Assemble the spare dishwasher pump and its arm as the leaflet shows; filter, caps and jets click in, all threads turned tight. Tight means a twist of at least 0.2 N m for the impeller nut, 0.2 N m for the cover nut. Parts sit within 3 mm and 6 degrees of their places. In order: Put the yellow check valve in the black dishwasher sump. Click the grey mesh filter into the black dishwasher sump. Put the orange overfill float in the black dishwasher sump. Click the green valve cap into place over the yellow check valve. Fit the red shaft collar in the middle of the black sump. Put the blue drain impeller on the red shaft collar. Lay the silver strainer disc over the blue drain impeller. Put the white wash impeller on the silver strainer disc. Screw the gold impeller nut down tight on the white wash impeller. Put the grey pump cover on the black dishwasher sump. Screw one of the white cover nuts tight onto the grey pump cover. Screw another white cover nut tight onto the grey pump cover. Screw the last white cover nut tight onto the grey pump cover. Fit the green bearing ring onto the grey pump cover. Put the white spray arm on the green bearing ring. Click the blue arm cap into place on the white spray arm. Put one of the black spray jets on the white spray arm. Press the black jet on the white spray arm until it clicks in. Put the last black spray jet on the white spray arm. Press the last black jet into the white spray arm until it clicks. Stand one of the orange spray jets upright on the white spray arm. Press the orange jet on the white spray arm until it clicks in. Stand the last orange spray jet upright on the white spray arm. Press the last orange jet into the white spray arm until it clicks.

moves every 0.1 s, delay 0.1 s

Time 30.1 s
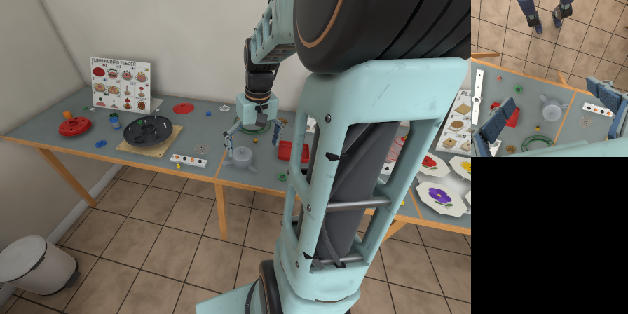C545 R518604364500600501404500471138e524498284

hold
B500500496
B500500486
B500500472
B500500459
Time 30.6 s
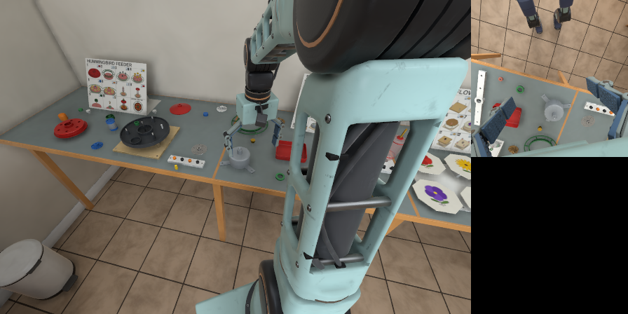C545 R518604364500600501404500471138e524498284

B500500447
B500500438
B500500431
B500500428
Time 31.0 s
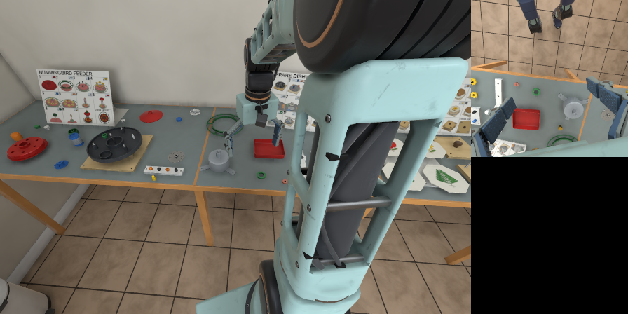C545 R518604364500600501404500471138e524498283

B500500426
B500500427
B500500431
B500500439
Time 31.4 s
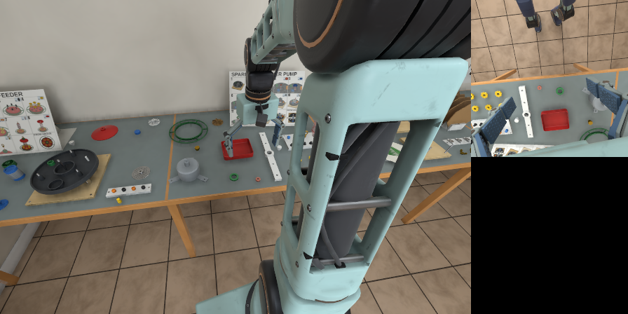C545 R518604364500600501404500471138e523498283

B500500448
B500500459
B500500472
B500500486
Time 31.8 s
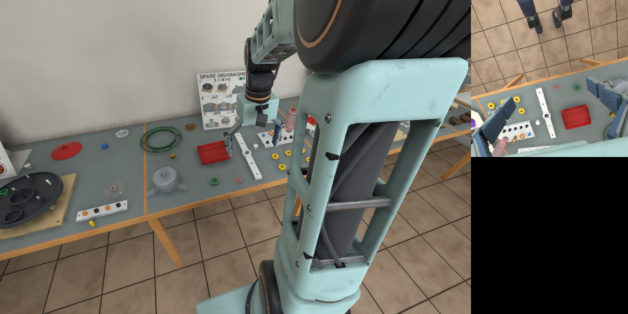C545 R518604364500600501404500471138e524498284

hold
hold
hold
hold
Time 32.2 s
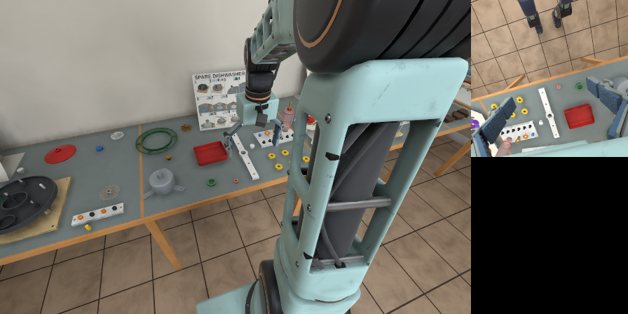C545 R518604364500600501404500471138e524498284

R501501500
R505506498
R509512495
R512516494
R513519493500499500473
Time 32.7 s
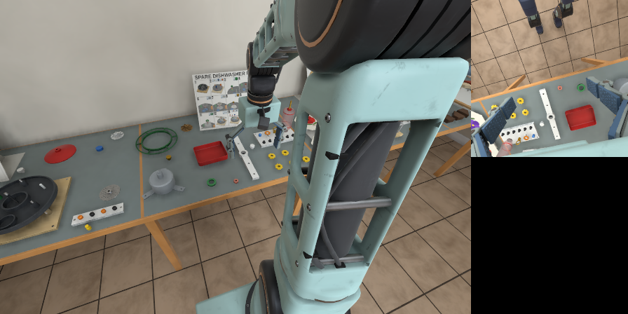C545 R520606363500600501404500471138e525498284

R513522493
R513524493500500500460
R513527493500500500460
R513532493500500500460
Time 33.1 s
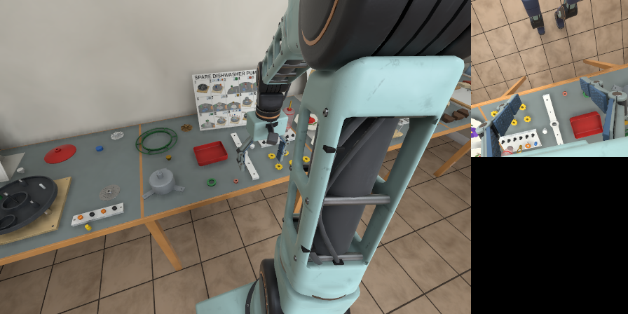C545 R526616360500600501405500470113e525499286

R512539494500500500460
R512545495500499500460
R509548495500499500461
R506544497500500500471
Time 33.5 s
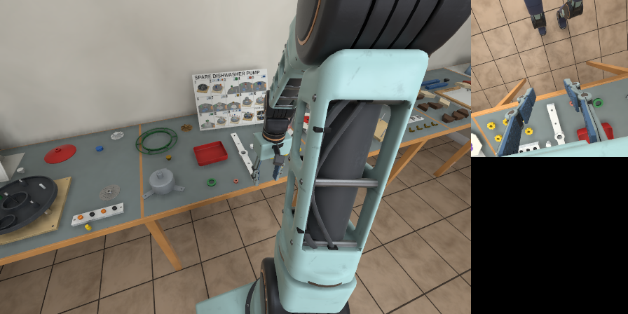C545 R531633357500600500405500469055e527502295

R503533498
R501523499
R500510499
hold
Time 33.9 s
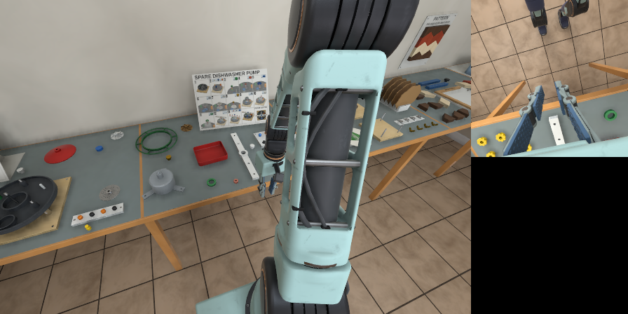C545 R533648356500600500405499469027e528507306

hold
hold
hold
B500501500
B501503500
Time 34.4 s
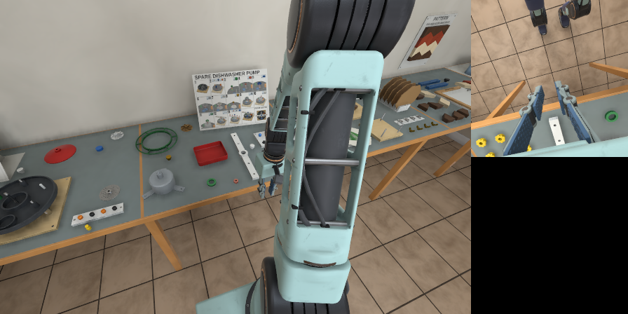C545 R533649356500600500405500469027e528507306

B501505500
R499501501 B501507500
B501510500
R500500500 B502512500
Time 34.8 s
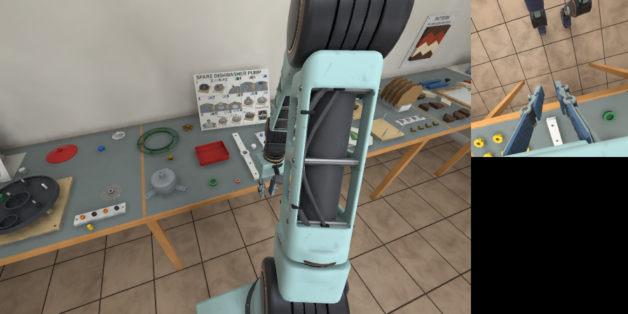C545 R533649356500600500405500469027e529507307

B503514500
B503516500
B503518500
B504519500
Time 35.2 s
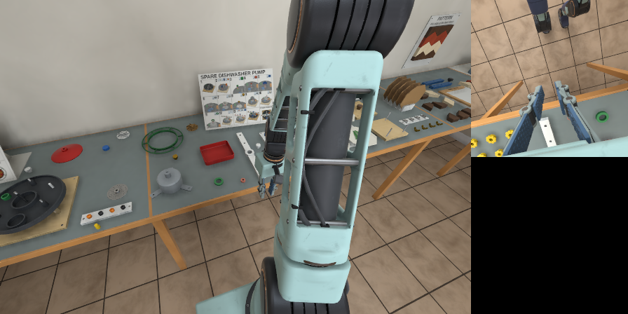C545 R533649356500600500405500469027e529507307

B504521500
B504523500
B504526500
B505527500
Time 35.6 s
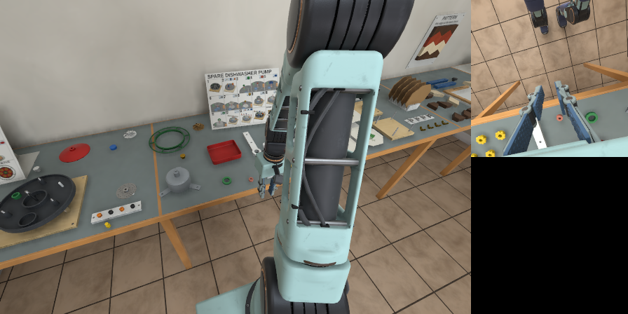C545 R533649356500600500405500469027e529507307

B505528500
B506530500
B506531500
B506532500
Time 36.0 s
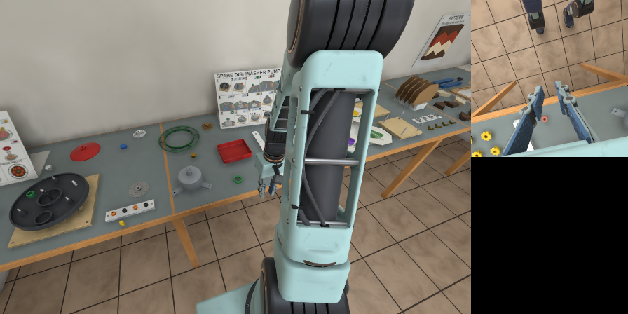C545 R533649356500600500405500469027e530507307

R500500500 B506533500
B506535500
B506536500
B507537500
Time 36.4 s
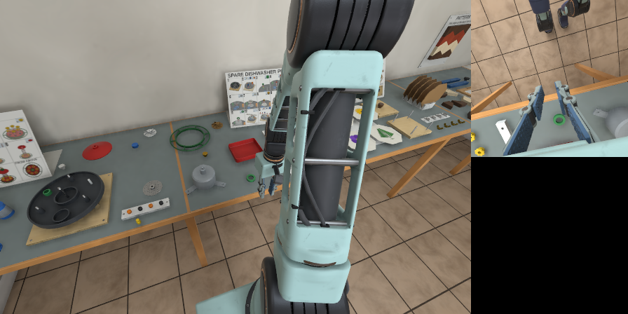C545 R533649356500600500405500469027e530507307

B507537500
B507539500
B507539499
B507539499
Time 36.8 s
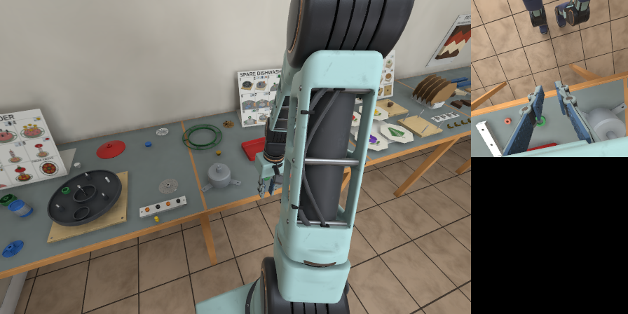C545 R533649356500600500405500469027e530507307

B507540500
B507540500
B507540500
B507540500
